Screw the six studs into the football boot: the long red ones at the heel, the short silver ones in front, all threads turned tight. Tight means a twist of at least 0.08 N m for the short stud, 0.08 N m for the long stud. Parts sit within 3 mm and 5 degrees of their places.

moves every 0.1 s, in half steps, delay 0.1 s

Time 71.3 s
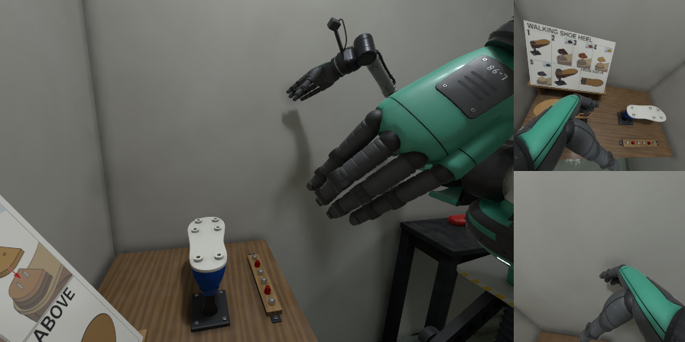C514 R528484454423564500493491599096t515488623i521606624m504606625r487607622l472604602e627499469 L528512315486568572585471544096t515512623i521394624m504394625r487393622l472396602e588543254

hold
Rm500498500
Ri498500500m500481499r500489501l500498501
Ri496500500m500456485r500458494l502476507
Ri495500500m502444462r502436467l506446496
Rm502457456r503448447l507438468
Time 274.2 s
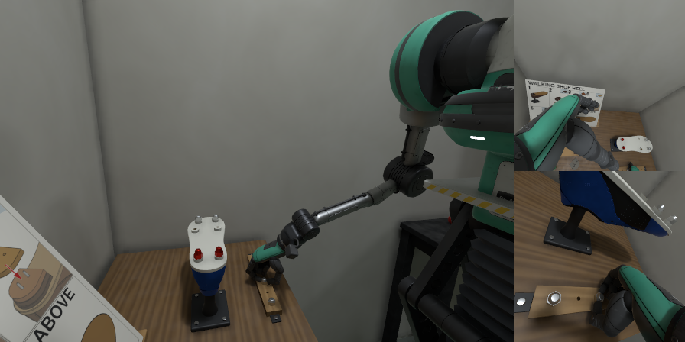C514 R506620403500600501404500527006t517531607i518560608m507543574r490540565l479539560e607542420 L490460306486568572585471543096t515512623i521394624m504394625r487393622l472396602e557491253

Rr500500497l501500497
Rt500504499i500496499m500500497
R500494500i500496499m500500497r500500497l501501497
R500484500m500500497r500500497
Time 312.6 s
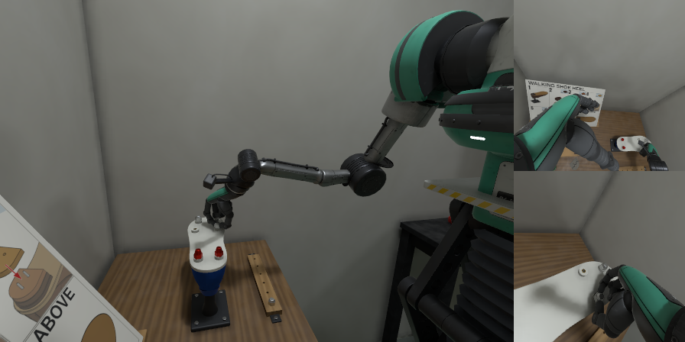C514 R473580409500600500435500576004t513533606i520561609m507544565r490540558l479540553e573541417 L490460306486568572585471543096t515512623i521394624m504394625r487393622l472396602e557491253

R504502498502556499500
Rt509512494i500485491m500501499r500501499l500501499
Rt506505498i500494497
Rt502499500i500501500m500499501r500500501l500500501
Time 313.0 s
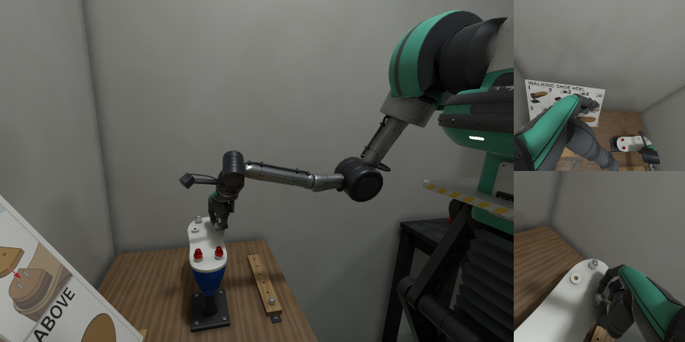C514 R472580409499600501462499592004t508534606i520561609m507545564r490541557l478541552e566541406 L490461306486568572585471543096t515512623i521394624m504394625r487393622l472396602e557491253

Rr500499501l500499501
Rt502497500i500502500
R503500501500502500500t500497500i500503500
Rt500495500i500505499
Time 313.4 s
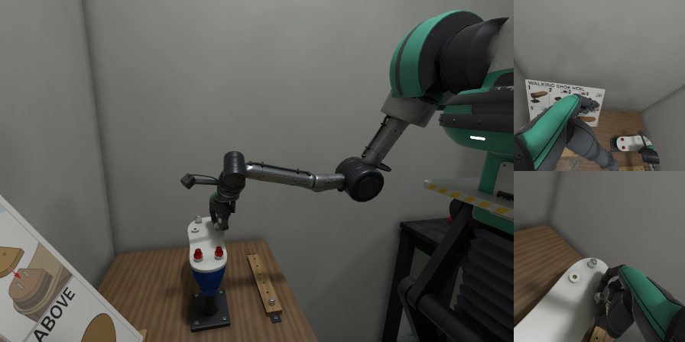C514 R473580409500600501462499593006t510532606i521563609m507544564r490541558l478540552e566541406 L490460306486568572585471543096t515512623i521394624m504394625r487393622l472396602e557491253

Rt503496500i498505499m500500505r500500502l500500503
Rt505497500i497503499m500500506r500501505
Rt506499501m500500506
Ri498499500m500500505r500500503l501500502
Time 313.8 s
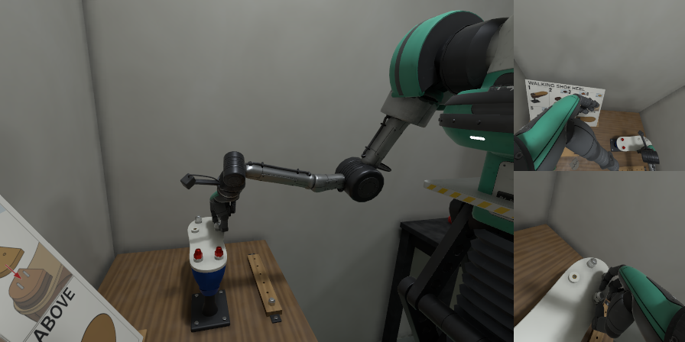C514 R473580409500600501463499593013t513527606i519568608m507543569r490541561l478540555e566541406 L490460306486568572585471543096t515512623i521394624m504394625r487393622l472396602e557491253

Rr500500502
Rt501500500m500500503r499500502l500500502
Rl500500502
Rr500500502
Rt501499500i500501500l500500502
R500492500
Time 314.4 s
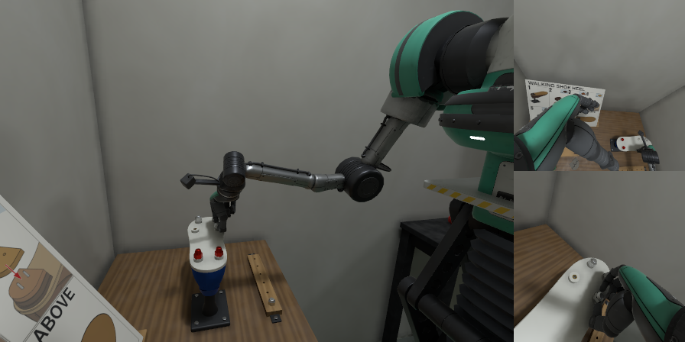C514 R473580409500600501463499593013t517527607i517567608m507543574r490541564l478540558e566541406 L490460306486568572585471543096t515512623i521394624m504394625r487393622l472396602e557491253

R502480499r500499501
R508466494500494500500t500499500l501499501
R518460487500486500500
R537470476500464500500e542510533
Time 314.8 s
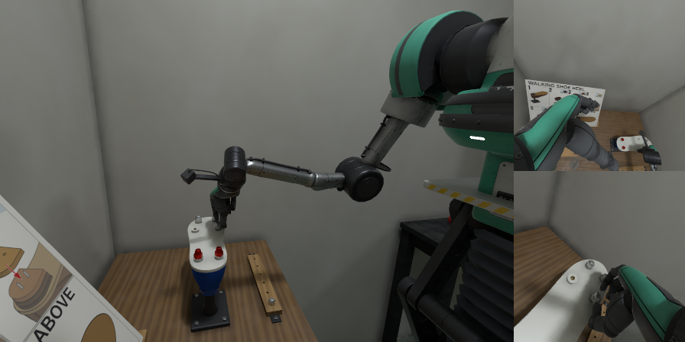C514 R474576408500600501461499592014t517526607i517568608m507543574r490540566l478540559e566541406 L490460306486568572585471543096t515512623i521394624m504394625r487393622l472396602e557491253

R556484463500440500500e572512555
R568496457500422500500e589506569
R571500454500412500500e592492578
R574510450497420499500e585482573
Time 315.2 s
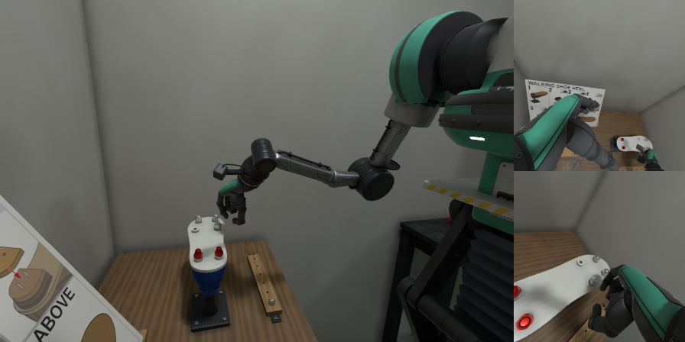C514 R485572401500600501428499570015t517526607i517568608m507543574r490540566l479539560e580543416 L490460306486568572585471543096t515512623i521394624m504394625r487393622l472396602e557491253

R577522447497436499500
R573542448497460499500
R567562453
R554580464
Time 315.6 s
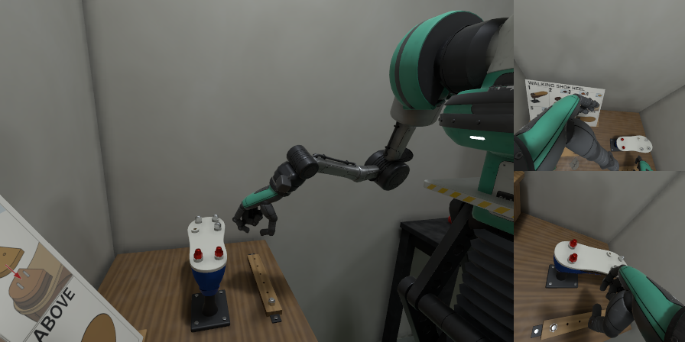C514 R501577390500600501404500529015t517526607i517568608m507543574r490540566l479539560e597539428 L490460306486568572585471543096t515512623i521394624m504394625r487393622l472396602e557491253

R540592472500500500500
R526594481
R515594491e509506487
R507582497e501506488
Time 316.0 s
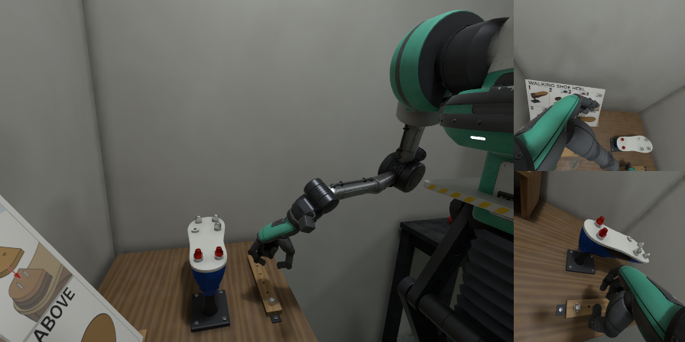C514 R510596384500600501404500528015t517526607i517568608m507543574r490540566l479539560e605540424 L490460306486568572585471543096t515512623i521394624m504394625r487393622l472396602e557491253

R502566499e499506487
R502546499e498504490
R502530499
R500516500
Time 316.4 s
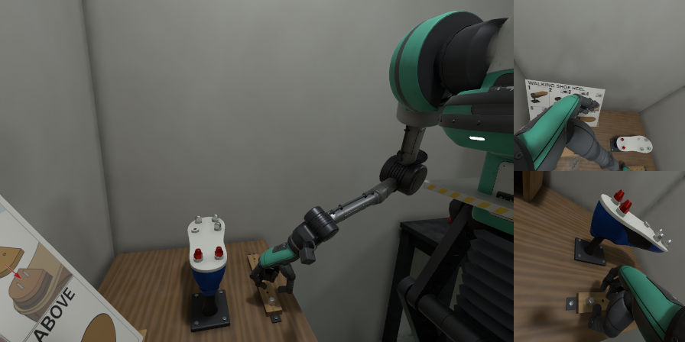C514 R511611383500600501404500528015t517526607i517568608m507543574r490540566l479539560e605542422 L490460306486568572585471543096t515512623i521394624m504394625r487393622l472396602e557491253

hold
hold
R500510500
R501520502
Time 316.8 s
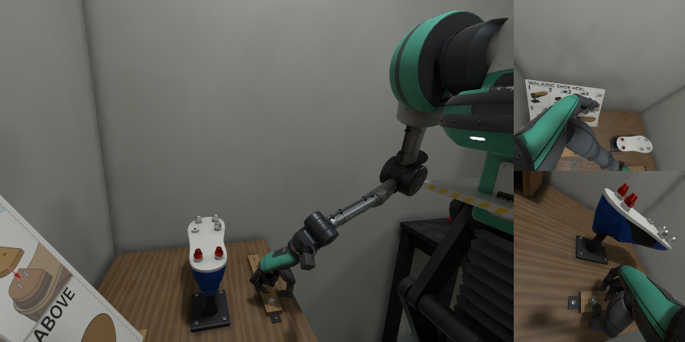C514 R511613383500600501404500528015t517526607i517568608m507543574r490540566l479539560e604542421 L490460306486568572585471543096t515512623i521394624m504394625r487393622l472396602e557491253

R500524500
R500524500
R500520500
R500514500t500503500i500497500
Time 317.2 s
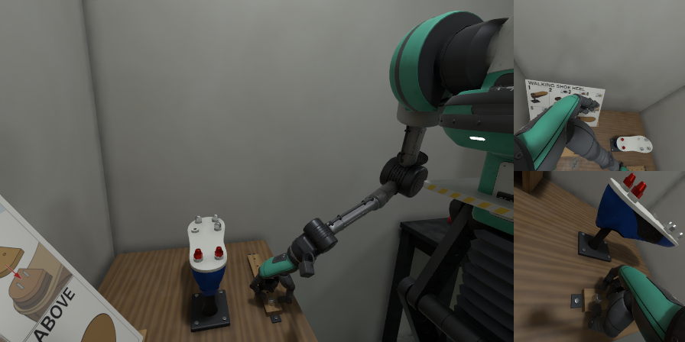C514 R511618383500600500404500528015t517526607i517568608m507543574r490540566l479539560e604542420 L490460306486568572585471543096t515512623i521394624m504394625r487393622l472396602e557491253

R500508500t500505500i500495500
Ri500495500
Ri500495500
Rt500502500i500495500
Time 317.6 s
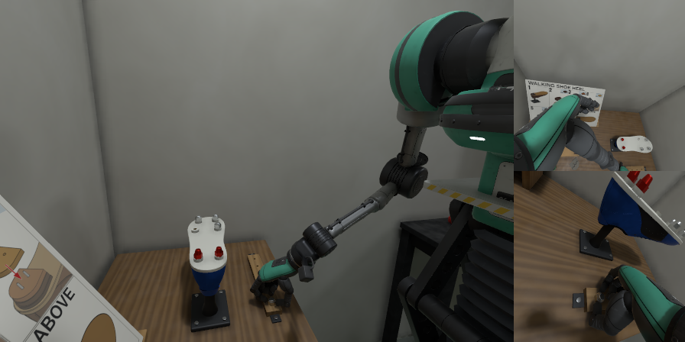C514 R511620383500600501404500528009t517530607i518564608m507543574r490540566l479539560e603543419 L490460306486568572585471543096t515512623i521394624m504394625r487393622l472396602e557491253

Ri501495500
Rt500502500i501494500
Rt500498500
Ri501494499
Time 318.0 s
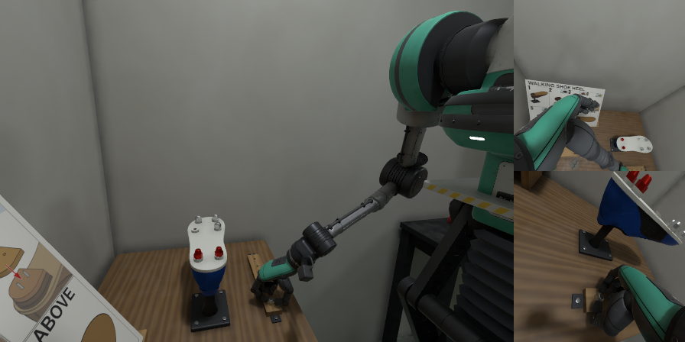C514 R511620384500600501404500528006t517531607i518562609m507543574r490540566l479539560e603543419 L490460306486568572585471543096t515512623i521394624m504394625r487393622l472396602e557491253

R502502499500500500500t501502499i500499499l500500499
Rt501506497i500498498m500500497r500500497l500500498
Rl501500497
R500500500t500505498i500496499m500500497r500500497
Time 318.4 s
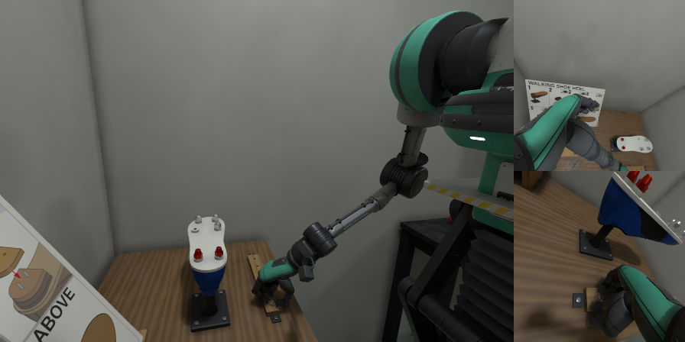C514 R511620383500600500404500528005t518531606i518560608m507543574r490540566l479539559e604543419 L490460306486568572585471543096t515512623i521394624m504394625r487393622l472396602e557491253

R500494500m500500497r500500497l501500497
R500484500t500503499m500500497r500500497
R500474500i501495498m500500497r500500497l500500498
R501464502m500500497r500500497l500501498
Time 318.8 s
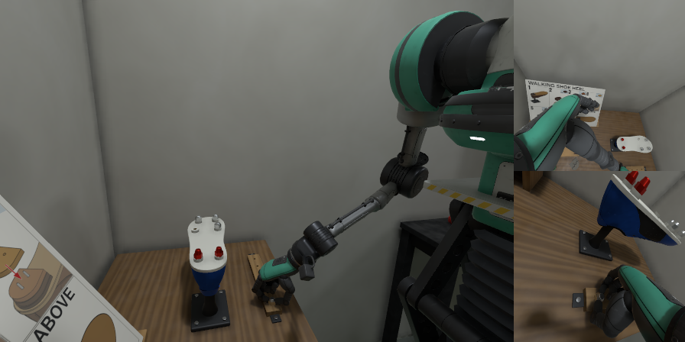C514 R511618383500600500404500528004t518532606i518560609m507544570r490540562l479539556e604543419 L490460306486568572585471543096t515512623i521394624m504394625r487393622l472396602e557491253

R499450503
R498434501m500500497r500501498l500501498e503490521
R496416502
R493404503
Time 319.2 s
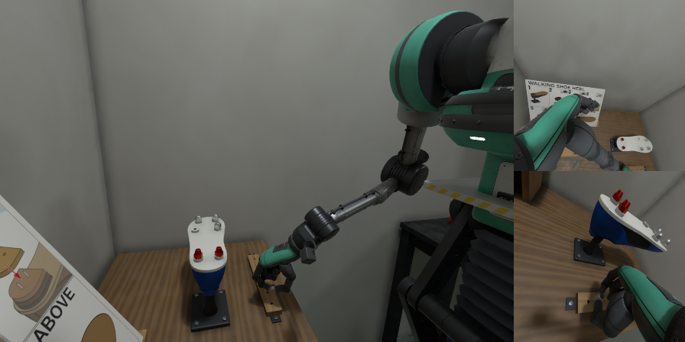C514 R511608383500600500404499528004t518532606i518560609m507544566r491540559l479540553e605541423 L490460306486568572585471543096t515512623i521394624m504394625r487393622l472396602e557491253

R483400506m500501499r499501499l500501499
R470400512
R451408518e452500511
R437420525e436500510
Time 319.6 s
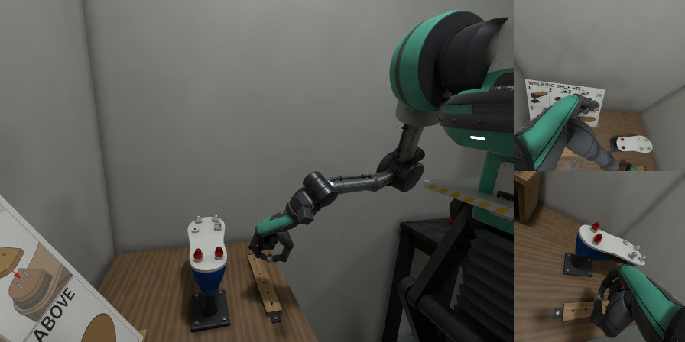C514 R507586385499600500404499528005t518532606i518560609m507544564r490541558l479541552e603540426 L490460306486568572585471543096t515512623i521394624m504394625r487393622l472396602e557491253

R420440533500498500500
R411460537500488500500
R415478535500456500500
R425492533500422500500
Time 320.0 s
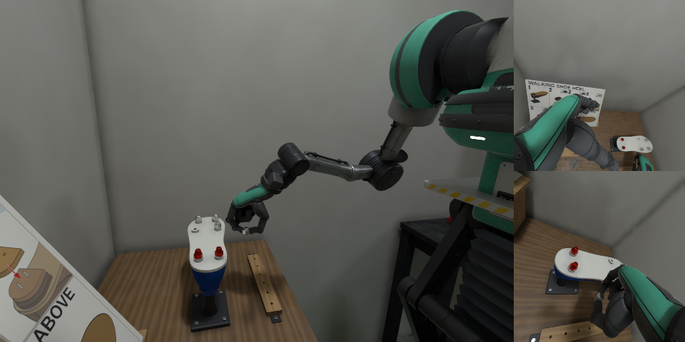C514 R491573392500600501403500525005t518532606i518560609m507545564r490541557l478541552e588539428 L490460306486568572585471543096t515512623i521394624m504394625r487393622l472396602e557491253

R433498531500404500500
R438498527498398501500
R443498524496400502500
R445500524496406502500
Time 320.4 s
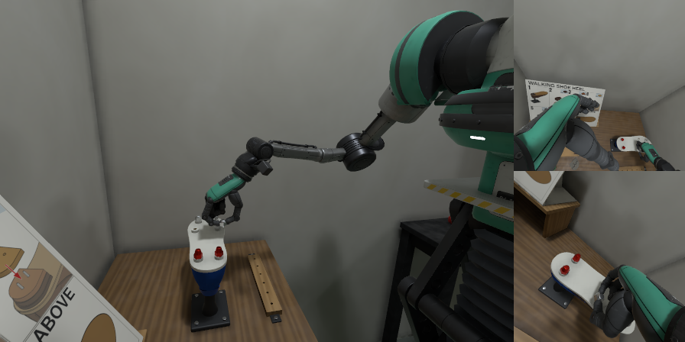C514 R476572398501600502408502460005t518532606i518560609m507545564r490541557l478541552e574527442 L490460306486568572585471543096t515512623i521394624m504394625r487393622l472396602e557491253

R445500524498410501500
R444502522498414501500
R449506519496424502500
R455512517498440501500
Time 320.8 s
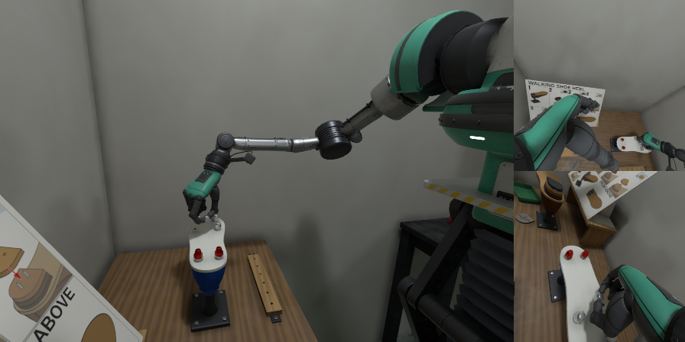C514 R464573404501600502453502412005t518532606i518560609m507545564r490541557l478541552e554519437 L490460306486568572585471544096t515512623i521394624m504394625r487393622l472396602e557491253

R470518512501464502500
R489522505501486502500
R499518503
hold
